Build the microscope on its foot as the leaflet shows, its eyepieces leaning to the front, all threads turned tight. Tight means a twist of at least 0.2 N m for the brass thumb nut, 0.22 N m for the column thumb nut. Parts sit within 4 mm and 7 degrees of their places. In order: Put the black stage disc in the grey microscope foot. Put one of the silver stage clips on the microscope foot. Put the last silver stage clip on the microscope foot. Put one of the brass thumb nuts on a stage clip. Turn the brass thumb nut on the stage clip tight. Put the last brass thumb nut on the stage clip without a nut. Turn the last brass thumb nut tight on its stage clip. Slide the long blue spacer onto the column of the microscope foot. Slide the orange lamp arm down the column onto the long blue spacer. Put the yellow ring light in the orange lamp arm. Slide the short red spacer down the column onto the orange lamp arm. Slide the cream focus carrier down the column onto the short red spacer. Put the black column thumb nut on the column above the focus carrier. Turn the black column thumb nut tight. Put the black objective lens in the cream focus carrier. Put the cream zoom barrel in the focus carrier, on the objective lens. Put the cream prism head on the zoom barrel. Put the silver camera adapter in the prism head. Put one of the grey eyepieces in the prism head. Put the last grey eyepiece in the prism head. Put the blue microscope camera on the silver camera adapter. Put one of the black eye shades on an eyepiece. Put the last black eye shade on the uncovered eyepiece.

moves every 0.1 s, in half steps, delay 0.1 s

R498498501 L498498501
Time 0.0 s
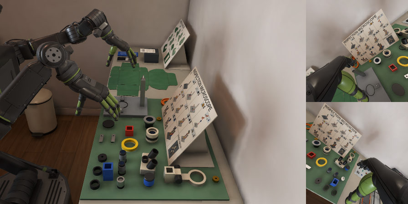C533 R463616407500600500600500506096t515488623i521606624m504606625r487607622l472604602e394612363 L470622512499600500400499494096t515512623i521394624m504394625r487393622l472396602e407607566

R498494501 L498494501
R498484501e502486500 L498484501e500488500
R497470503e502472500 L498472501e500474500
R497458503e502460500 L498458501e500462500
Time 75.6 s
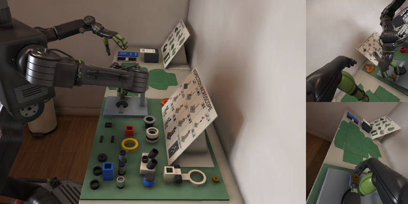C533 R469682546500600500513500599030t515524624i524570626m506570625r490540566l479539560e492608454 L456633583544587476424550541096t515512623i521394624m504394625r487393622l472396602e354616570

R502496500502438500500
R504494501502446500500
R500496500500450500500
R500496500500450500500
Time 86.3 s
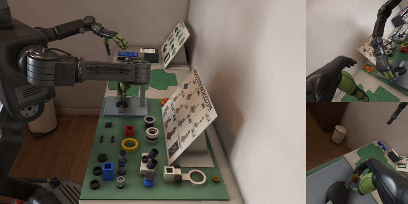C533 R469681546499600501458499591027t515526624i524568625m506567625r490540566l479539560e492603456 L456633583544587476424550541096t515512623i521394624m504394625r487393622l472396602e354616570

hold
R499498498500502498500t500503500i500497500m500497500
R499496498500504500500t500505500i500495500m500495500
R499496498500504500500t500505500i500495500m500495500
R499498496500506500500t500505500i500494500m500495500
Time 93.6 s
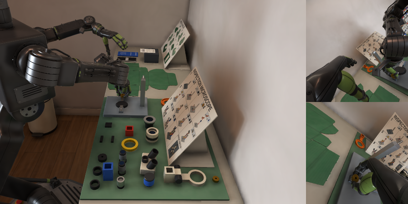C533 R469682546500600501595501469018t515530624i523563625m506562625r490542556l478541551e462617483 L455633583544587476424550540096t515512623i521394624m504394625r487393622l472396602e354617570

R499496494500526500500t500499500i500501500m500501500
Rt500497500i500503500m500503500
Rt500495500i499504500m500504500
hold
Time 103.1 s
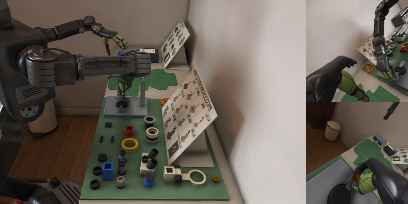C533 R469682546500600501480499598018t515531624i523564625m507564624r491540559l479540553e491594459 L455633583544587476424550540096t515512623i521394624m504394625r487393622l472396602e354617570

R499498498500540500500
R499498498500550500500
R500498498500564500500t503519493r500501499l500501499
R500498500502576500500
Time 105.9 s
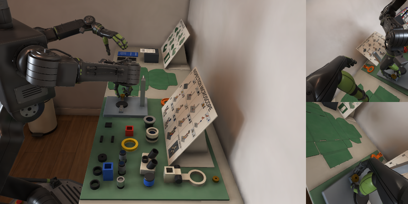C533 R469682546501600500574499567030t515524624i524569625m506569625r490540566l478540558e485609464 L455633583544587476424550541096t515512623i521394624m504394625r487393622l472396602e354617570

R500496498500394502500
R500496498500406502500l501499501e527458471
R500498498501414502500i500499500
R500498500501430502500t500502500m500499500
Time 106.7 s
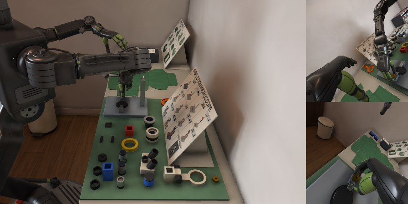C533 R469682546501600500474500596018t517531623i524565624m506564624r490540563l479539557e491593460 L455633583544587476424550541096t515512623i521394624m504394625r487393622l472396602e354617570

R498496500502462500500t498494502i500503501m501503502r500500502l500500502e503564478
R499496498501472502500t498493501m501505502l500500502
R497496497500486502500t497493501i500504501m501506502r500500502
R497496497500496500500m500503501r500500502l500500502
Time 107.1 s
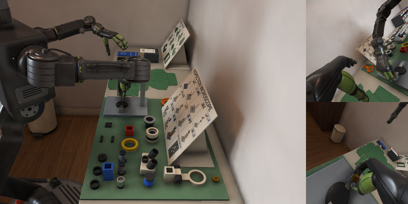C533 R469682546500600501458499591029t515524624i524568626m507569626r490540565l479539558e492602457 L456633582544587476423550541096t515512623i521394624m504394625r487393622l472396602e354617570

R499498498t500500501i501500500m499500500l500500501
Rt501502500i500499500m500499500
hold
Rt500507500i500494500m500494500
R499498498500502500500t500506500
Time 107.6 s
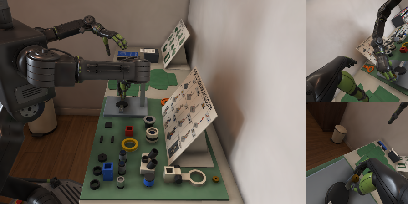C533 R469682546500600501458499591023t515528625i524565626m506566626r490540566l479539559e492602457 L456633583544587476423550541096t515512623i521394624m504394625r487393622l472396602e354617570

R499498498500506500500t500506500i500494500m500494500
Rt500502499i499498499m500498499
R499498496500506500500t501511497i499495498m500495497r500500498l500500499
R501500496500520500500t502519494i498492497m499491496r500500497l500500497
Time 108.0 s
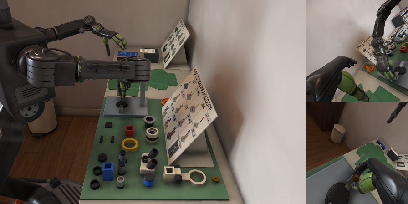C533 R469682546500600501462499592019t514530625i524563625m506564626r490540566l479539559e492601457 L455633583544587476424550540096t515512623i521394624m504394625r487393622l472396602e354617570

R501498496500534498500t503523492i498489496m499489495l501500497
R501498496500540498500t503521493r500500497e497472514
R500498498500542500500t502517494i498490497m500491496r500500497l501501498
R500498498500546500500t502514496i499492498m500492497l501500498
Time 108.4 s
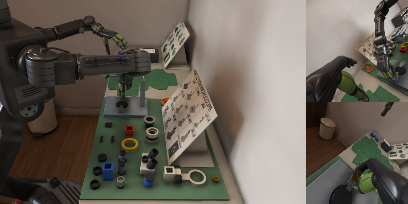C533 R469682546500600500491500600017t515531624i524563625m506563625r491540562l479540556e492596458 L455633583544587476424550541096t515512623i521394624m504394625r487393622l472396602e354616570

R500498498500558500500r500500497l500500498
R500498498502574500500l500500498
R500498498502584500500r499500497l500500498e485546513
R500498498502598500500t502515495i498491497l500501498
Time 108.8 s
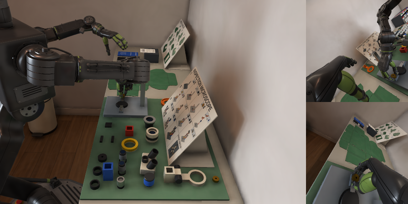C533 R469682546499600501545500589017t515531624i525563625m506563625r490540559l479540553e490605458 L456633582544587476424550540096t515512623i521394624m504394625r487393622l472396602e354617570

R500496498500608498500t501514496m500493498r500501498l500501498e457538554
R500496498500612498500t501515495
R500498498500612500500t501514496r500501499l500501499e432530570
R501498496500612500500t502516495r499501499
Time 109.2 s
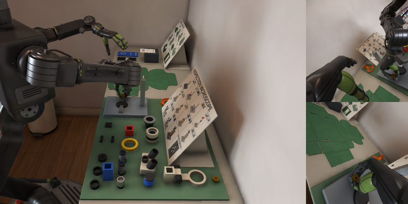C533 R469682546500600501593500537017t514531624i524562625m506563625r491541557l479541552e480613470 L455633583544587476424550541096t515512623i521394624m504394625r487393622l472396602e354617570

R501496496498612500500t502518494i498491497m500492496l500501499
R501496496498610500500t503520493i498490497m500491496r500501499
R501498496498600500500t502513496i498493498m500494498e412508560
R499498494500564500500t501504499i499498499m500498499
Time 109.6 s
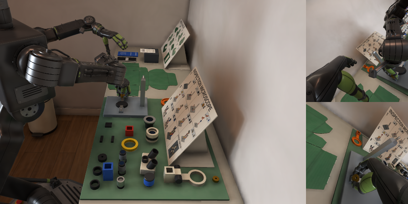C533 R469682547500600501588500453017t514531624i524563625m506563625r490542556l478542551e462617483 L456633583544587476424550540096t515512623i521394624m504394625r487393622l472396602e354617570

Rt500498500i500501500m500501500r500499501l500500501
Rt501496500i500503500m500503500
Rt500495500i500504500m500505500
Rt501494500i499505500m500506500r500500503l500500502
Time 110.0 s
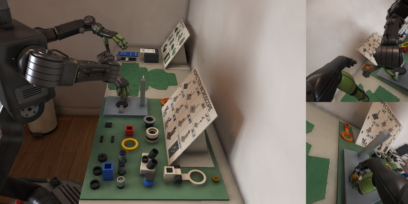C533 R469682546500600501586501450025t514527624i524567625m506567625r490541557l478542552e460617485 L456633582544587476424550541096t515512623i521394624m504394625r487393622l472396602e354617570

Rt501496500r500499503l501498505
Rr500501505l500499503
R500496498500494500500m501501500r500500505l501497504
R500496498500458500500r500500504l501498503
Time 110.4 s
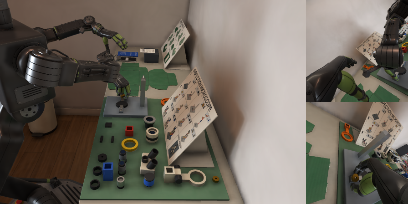C533 R469682546500600501589501454031t515524624i524570626m506570625r490541563l479539556e460617485 L455633583544587476424550540096t515512623i521394624m504394625r487393622l472396602e354617570

R503496497500418498500r500499503
R503498495502396500500r500500502l500500502e583482445
R501498496500390500500
R499498498500388500500e577468436
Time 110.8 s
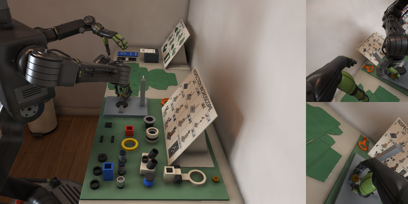C533 R469682546500600501598499519032t515524624i524570626m507570625r490540565l479538559e476614473 L456633582544587476424550541096t515512623i521394624m504394625r487393622l472396602e354617570

R499500498500388500500
R500498498500388500500e560468436
R500496498500388502500
R501496496501398502500e537462457
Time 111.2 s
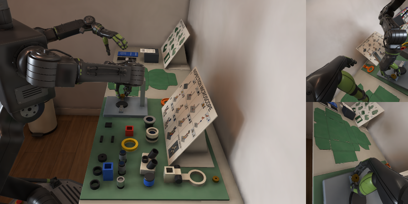C533 R469682546501600500551500586032t515524624i524570626m507570625r490540566l479539559e489607460 L455633583544587476424550540096t515512623i521394624m504394625r487393622l472396602e354617570

R500498498501410502500
R500498498500420502500i500499500e510450500
R502498500502438500500t500505499i500497499m500497499l500501500
R504498501502454500500t500512497i499493498m499494498r500500497l501501498
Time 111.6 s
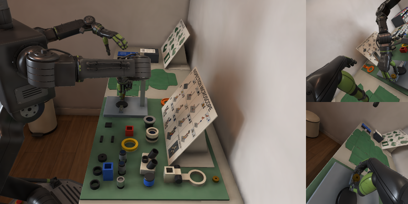C533 R469682545500600501491499600028t516526624i524568625m507569625r490540566l478539559e492597458 L455633583544587476423550540096t515512623i521394624m504394625r487393622l472396602e354617570

R502498500500462502500t501520495i499490498m499491497
R502496500500462500500t501518495i499491498m499492497l501500497
R500496500502462500500m500493498r500500497e501542486
R498496500502464500500i499492498l500500498
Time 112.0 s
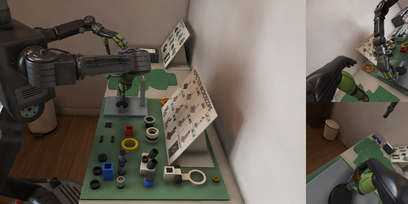C533 R469682546500600501464499593018t517531623i523565625m506564623r491540562l479539556e492598458 L456633583544587476424550541096t515512623i521394624m504394625r487393622l472396602e354617570

R499496498502478500500t499515495r500500497l500500498e498542489
R498496500500496500500t498513496m500495499r500500497l500501498
R498496500500516500500t498510497i499494498m500497499l500501498e500478510
R498498500500532498500t498511497m500496499r500501497l500501498
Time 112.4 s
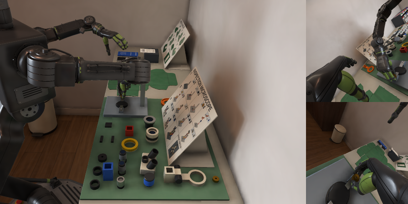C533 R469682546500600501466499594019t517531623i523564625m506564624r491540559l479540553e492600457 L456633582544587476423550541096t515512623i521394624m504394625r487393622l472396602e354617570

R500498498500540498500t499514496i499493498m500495498l500501498e495456519
R500498498500540500500t500516495i499493498m500494498r499501498e500490502
R502498499500540500500t501517494i499492498m500493497r499501499l500501499
R502498499500548500500t502518494m500492497l500501499
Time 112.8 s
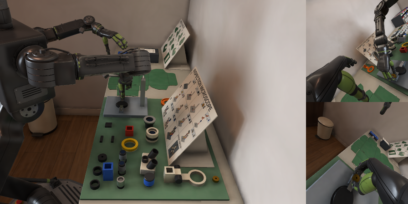C533 R468682546500600500495500600018t514531623i523563624m506565624r490541557l478541552e492596458 L455633583544587476423550540096t515512623i521394624m504394625r487393622l472396602e354617570

R502498499500564498500r500502499
R502498499502576499500m500491497
R504498499502588499500e479544518
R504498499500600500500
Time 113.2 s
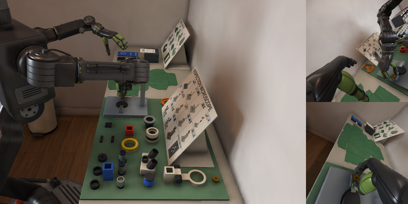C533 R468682546500600501543499591017t513531623i523562624m507565625r490543556l478542551e490605459 L455633583544587476424550540096t515512623i521394624m504394625r487393622l472396602e354617570

R502498499500610500500e452536557
R503498497500616500500t506518494
R501496494500600498500
R501496494499568498500t510518494e455516543
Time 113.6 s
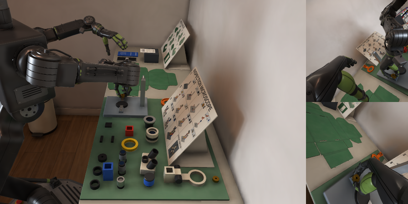C533 R468682546500600501596499528017t510532623i524563625m507564624r490543556l478542551e479613470 L455633583544587476424550540096t515512623i521394624m504394625r487393622l472396602e354617570

R502498492498546500500
R501496496500538500500
R500498498500538500500t511518494i498491497
R498498500500538500500
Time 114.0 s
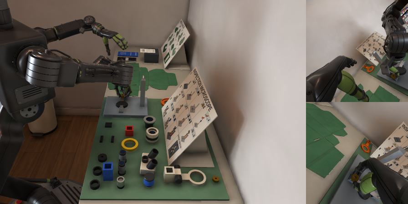C533 R469682546500600501600500503016t511532623i524563625m506562624r490543556l478542551e473615476 L456633582544587476424550541096t515512623i521394624m504394625r487393622l472396602e354617570

R500498500500554500500t512519494m499495498
R500498502500580500500e429506549
R498496501500580500500t508510498i499494499m500498500
R500496502500546500500t502500500i501499500m501502501
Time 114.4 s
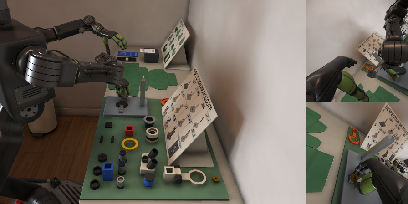C533 R468682545500600500589500455013t508534622i523564625m506559623r490543556l478542551e461617484 L455633582544587476424550541096t515512623i521394624m504394625r487393622l472396602e354617570

Rt502496501i500502500m501504501
R504498501502502500500t501494500i500503499m500505500
Ri500503500m500504500
Ri500502500
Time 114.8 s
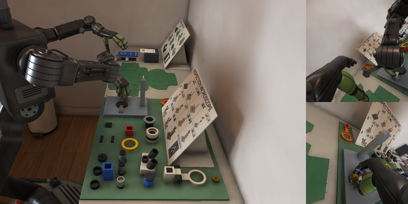C533 R469682546500600501586500449023t509528623i524567625m506565624r490543556l478542551e459617485 L456633583544587476424550541096t515512623i521394624m504394625r487393622l472396602e354617570

Rt501498500m500502500r500499502l500499501
Rt503497501i500501500m500503501r500498504l501498503
R500498498500480500500t504497501m500503501r500497505l501498506
R502498499500438500500t504498501r500499506l500499504
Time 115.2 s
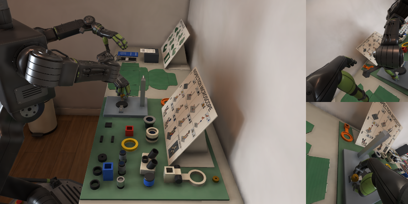C533 R469682546500600501589500454028t512526623i524568625m506568625r490541559l479540554e461617484 L455633583544587476424550540096t515512623i521394624m504394625r487393622l472396602e354617570

R502498499500404500500t503499501m500502501e577486450
R501498496502390500500i500501501r500500504l500500502
R499498496500388500500e580470437
R499498496500388500500r500500502
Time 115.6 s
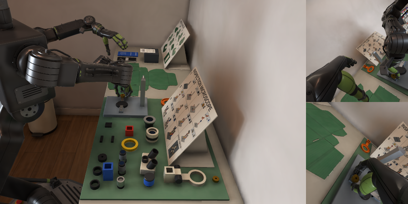C533 R469682546500600501596499529030t515525624i524570626m506570626r490540565l478540557e478613472 L456633582544587476424550541096t515512623i521394624m504394625r487393622l472396602e354617570

R499496498500386500500l500500502e564468435
R500498498500386500500r500500501
R500498498500392502500e542464450
R500498498501404502500l501499501e530456468
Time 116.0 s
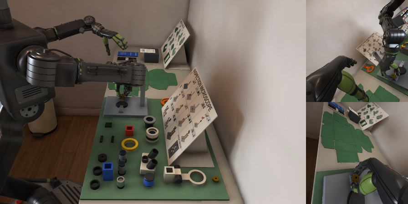C533 R468682546501600500543500590030t516524624i524570626m506570626r490540566l478540559e490606459 L456633583544587476424550540096t515512623i521394624m504394625r487393622l472396602e354617570

R500496498501414502500t499500500
R504496499500430500500t498503499i499497499m500498499
R508496500500448500500t496509498i499493498m500495498r500500498l500500498
R510496500502458500500t495516496i499491498m500492497r500500497
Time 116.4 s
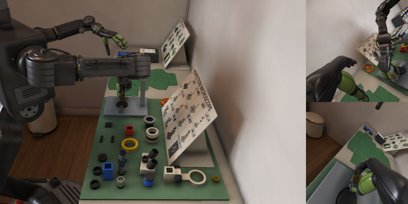C533 R467682545500600500487500599024t523527624i523565625m506568625r490540565l479539559e492597458 L455633583544587476424550540096t515512623i521394624m504394625r487393622l472396602e354617570

R510496502502462500500t495520494i499490498m500491497l501500497
R508496502500464500500i499494498r500500497l501501497
R504496501500462500500t495491502i501505501m500502502r500500502l500500502e500556482
R502496499500472500500t493489502i501506501m500503502r500500502l500500502
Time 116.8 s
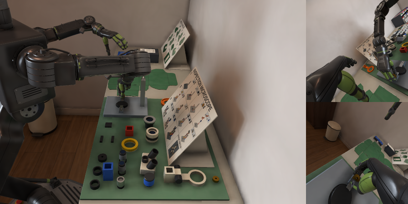C533 R469682546501600501461499592020t519530623i524565625m506566625r490540564l479539558e492600457 L456633583544587476424550541096t515512623i521394624m504394625r487393622l472396602e354617570

R502498499500488502500t491489502i501506501m500504502
Rt496495501i500503501r500500502l500500501
Rt499500500i499500500m500500499l500500501
R499496498500500500500t502503500m500499499
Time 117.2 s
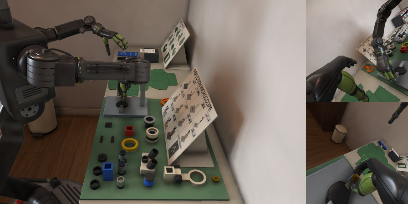C533 R469682546500600500458500591029t513524625i523569625m506568625r490540566l479539559e492603457 L456633583544587476424550541096t515512623i521394624m504394625r487393622l472396602e354617570

Ri500498500
Rt502506500i500495500m500495500
R498498500502504500500t501506500i500495500
R498498500502506500500t501506500i500494500
Rt502507500i500499500m500501500
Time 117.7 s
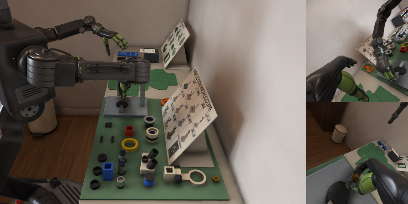C533 R469682546500600501460499592022t513527625i524565626m506564625r490540566l479539560e492602457 L456633583544587476423550541096t515512623i521394624m504394625r487393622l472396602e354617570

R497498497500506500500t502503499i500498499m500499499
R499498498498520500500t503509498i499496499m500496499r500500499l500500499
R499500498498534500500t504516495i499492497m500492497r500500497l500500498
R497498497500542500500t505523492i498488496m499489496l501500497e500472508
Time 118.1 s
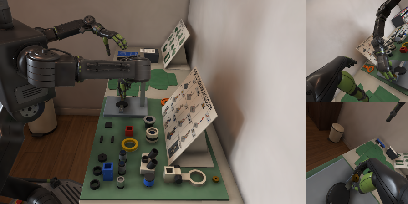C533 R469682546500600500469500595020t512529625i524564626m506564625r490540566l479539559e492598458 L456633583544587476423550541096t515512623i521394624m504394625r487393622l472396602e354617570

R497498497502544500500r500500497
R497496497502544500500t509520493i498489497m499490496r500500497l501501497
R499496498500540500500
R499496498500534500500t513519494m500489496r500500497l500500498
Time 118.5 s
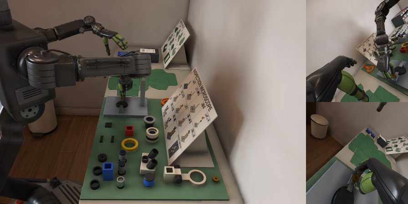C533 R469682546500600501502499600013t506534623i524562625m506562625r491540562l479540555e492599457 L456633583544587476424550541096t515512623i521394624m504394625r487393622l472396602e354617570

R497496497502530500500t514518494i498489496r500500497l500500498
R497496497502530500500
R497496497500530500500t514518495i497488496m500491496r500501497l500501498
R496496499500530500500
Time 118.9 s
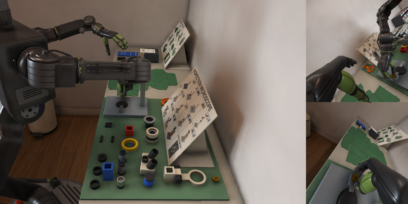C533 R469682546500600501521499598012t506535622i525563625m506561624r491540559l479540553e492603456 L456633583544587476423550541096t515512623i521394624m504394625r487393622l472396602e354617570

R499498498500496500500t516517495l500501498
Rt515517494i497487495m500495497r499501499
hold
Ri498485495m500497499r499501499l500501499
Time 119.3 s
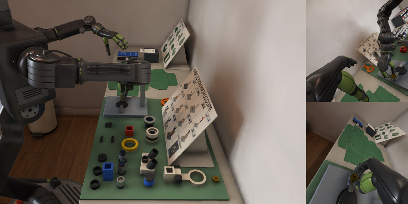C533 R470682546500600501521499598011t510535623i524564625m506557623r490542557l478541551e492603456 L456633582544587476423550541096t515512623i521394624m504394625r487393622l472396602e354617570

hold
R499498498500500500500
Rr500502499
hold
Ri496484494m499500500
R499498498500500500500
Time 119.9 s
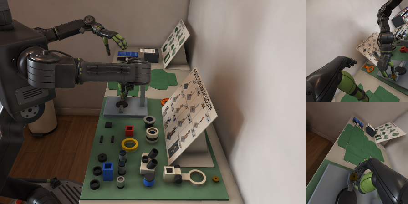C533 R471682545501600501522499598010t512535623i525564626m506555622r490543556l478542550e492603456 L456633582544587476423550540096t515512623i521394624m504394625r487393622l472396602e354617570

hold
Rt509515495i497485495m500498499
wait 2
R499498498
hold
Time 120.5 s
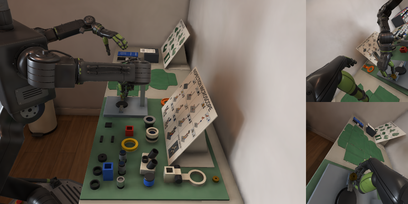C533 R471682545501600501521499598009t513535623i523565626m505554622r490543556l478542550e492603456 L456633583544587476424550541096t515512623i521394624m504394625r487393622l472396602e354617570

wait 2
Rt505509497i499491497
Rt501502500i500498500
Rt500498500i500502500m500502500
Rt500496500i500504500m500504500
Rt501492500i499507499m500510501r500499501l500499501
Rt503490501i500506500m500511503r500499502l501497503
R500498498t503490501i500501500m501510503r500498506l500499504
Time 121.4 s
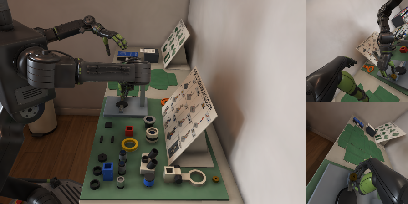C533 R471682545501600501521499598026t514527623i523572625m506564623r490542557l478540552e492603456 L455633583544587476424550540096t515512623i521394624m504394625r487393622l472396602e354617570

Rt503491501m501506502r500499504l500499503
R496498499t502493501m501504501r500498507l500499506
R484496500t502495501r500499505
R477496501501500502500t501498501i501500500
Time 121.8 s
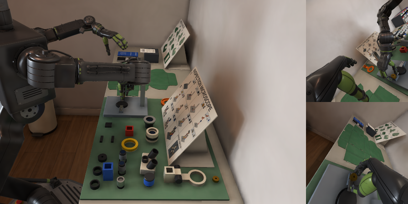C533 R470682546501600501521499598035t516520624i523570625m507569625r490540564l478539558e492603456 L456633583544587476423550540096t515512623i521394624m504394625r487393622l472396602e354617570

R485496501t500501500r500500502
R496498499t499504500l501500501
Rt499504500
R500498498t499504500
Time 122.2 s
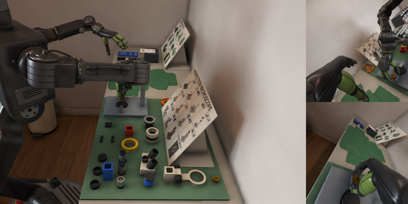C533 R468682546500600501522499598033t516522625i524570625m507569625r490540566l479539559e491604457 L456633583544587476424550541096t515512623i521394624m504394625r487393622l472396602e354617570

hold
Rt500505500i500496500m500497500
R499498498500502500500t500506500i500495500m500496500
R499498496500504500500t500506500i500494500m500495500
R497498495500504500500t500505500i500494500m500495500
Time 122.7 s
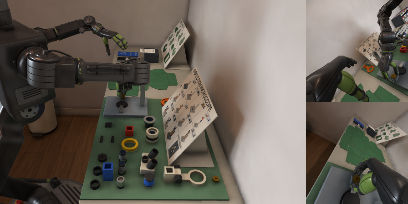C533 R468682546500600501523499597024t515528625i524566626m507567625r490540566l479539560e491604457 L456633583544587476424550541096t515512623i521394624m504394625r487393622l472396602e354617570

R499498496500504500500t500505500i500494500m499500500
R499498498500510500500t500500499i500494500
R499498498500518500500i500494499m500500499
R499498498500524500500t500506498i499498499m500497499
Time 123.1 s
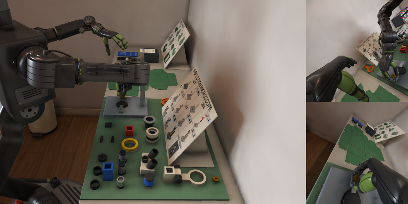C533 R467682546500600501530499595019t515529624i524559626m506568626r490540566l479539560e491606457 L455633583544587476424550541096t515512623i521394624m504394625r487393622l472396602e354617570

R499498498500526500500t501518495i498493497m500491497r500500498l500501498
R499498496500526500500t502523493i498491496m499488496r500500497l501500497
R501496496500526500500i498490496m499487495
R503496497500528500500t502522492i498489496m499485494r500500497l501500497e491504514
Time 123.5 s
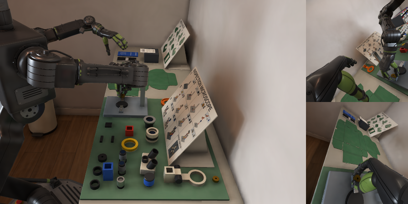C533 R467682546499600501548499588012t516535624i524557624m506568626r490540563l479539557e489608459 L455633583544587476424550540096t515512623i521394624m504394625r487393622l472396602e354617570

R503498497500528500500t502524490m500483493r500500497
R503498495500526498500t502526488i497489495m500481492l500500498
R503496495500526500500t503528488m500480492r500500497l500500498
R503496495500528500500l500500498
